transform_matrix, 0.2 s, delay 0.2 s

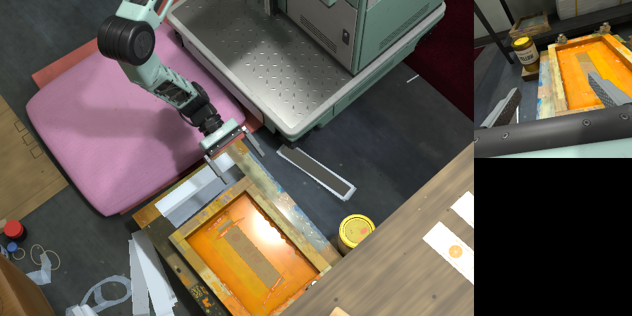R 491 290 231, 3 93 -37, 100 -3 0, 110. Camera 951 1008 2142, -22 -36 -91, -75 65 -7
matrix: 0.011 0.999 0.030 0.491 0.374 -0.032 0.927 0.290 0.927 0.001 -0.374 0.231; gripper: 0.110

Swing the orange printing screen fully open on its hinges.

matrix: 0.013 1.000 0.028 0.490 0.375 -0.031 0.927 0.323 0.927 -0.001 -0.375 0.167; gripper: 0.065
